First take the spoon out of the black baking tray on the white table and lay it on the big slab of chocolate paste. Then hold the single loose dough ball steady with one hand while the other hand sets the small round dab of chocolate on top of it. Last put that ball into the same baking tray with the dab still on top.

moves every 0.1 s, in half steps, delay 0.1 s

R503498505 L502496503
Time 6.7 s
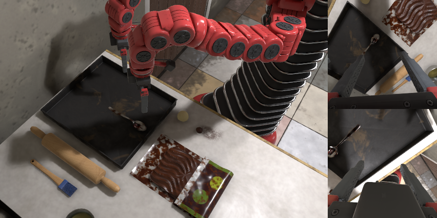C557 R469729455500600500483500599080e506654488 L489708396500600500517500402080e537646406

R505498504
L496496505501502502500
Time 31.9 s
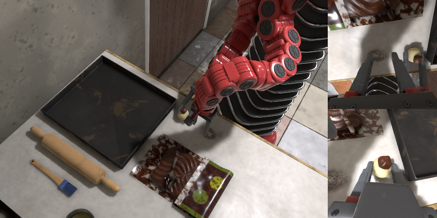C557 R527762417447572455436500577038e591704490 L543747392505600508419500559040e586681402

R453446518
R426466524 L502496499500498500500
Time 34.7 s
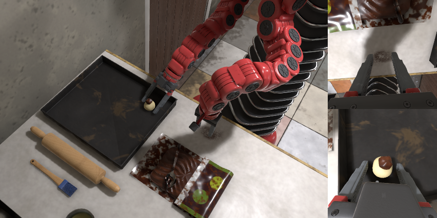C557 R494767429446572456436500577062e566708494 L544746390505600507418500557040e587680401

R531448526
R539434531e564474498
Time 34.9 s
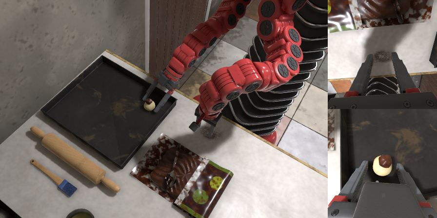C557 R495764431447572455436500577062e570707494 L544747390505600508418500557040e587680401

R540420533e567464496
R537414532e561458493
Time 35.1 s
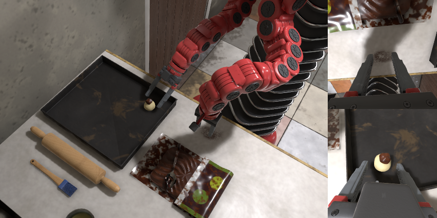C557 R499758433447572455436500577062e577704494 L544746390505600508418500557040e587680401

R529426527
R522446522
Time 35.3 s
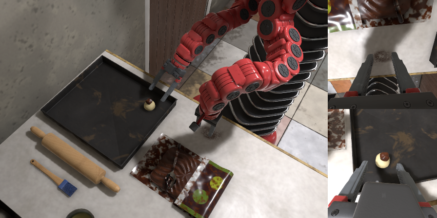C557 R502751436447572455436500577062e582700494 L544746390505600508418500557040e587680401

R511470512
hold
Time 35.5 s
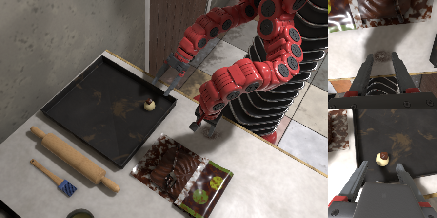C557 R504746438447572455436500577062e584699494 L544746390505600508418500557040e587680401

R504496502500500500500
hold
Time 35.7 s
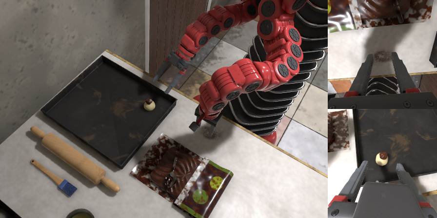C557 R504746438447572455436500577062e584699494 L544746390505600507418500557040e587680401

hold
hold
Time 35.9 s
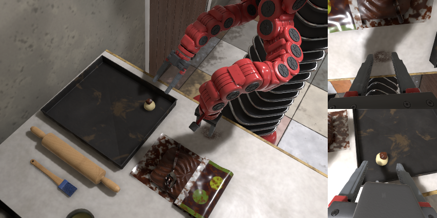C557 R504746438447572455436500577062e584699494 L544746390505600507418500557040e587680401

hold
hold
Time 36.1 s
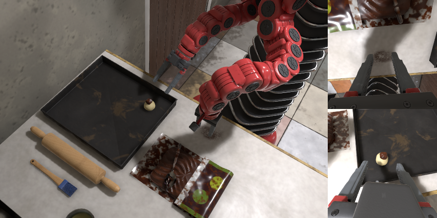C557 R504746438447572455436500577062e584699494 L544746390505600507418500557040e587680401

R501498502
hold
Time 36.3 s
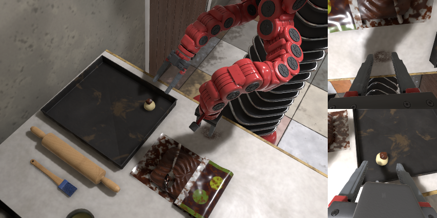C557 R504746438447572455436500577062e584699494 L544746390505600507418500557040e587680401

hold
hold
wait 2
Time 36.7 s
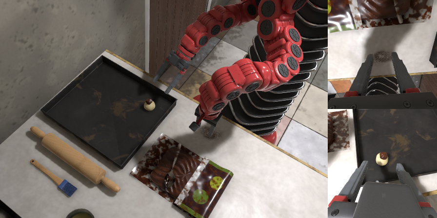C557 R504746438447572455436500577062e584699494 L544746390505600507418500557040e587680401

hold
hold
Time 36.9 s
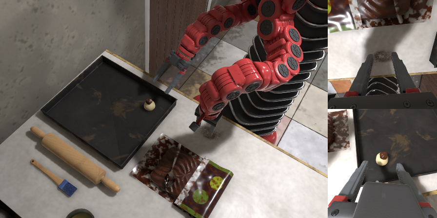C557 R504746438447572455436500577062e584699494 L544746390505600507418500557040e587680401

hold
hold
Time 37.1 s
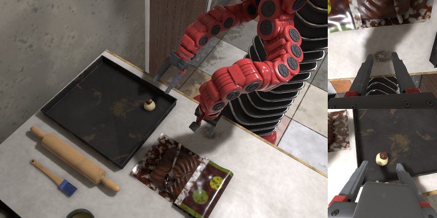C557 R504746438447572455436500577062e584699494 L544746390505600507418500557040e587680401

done
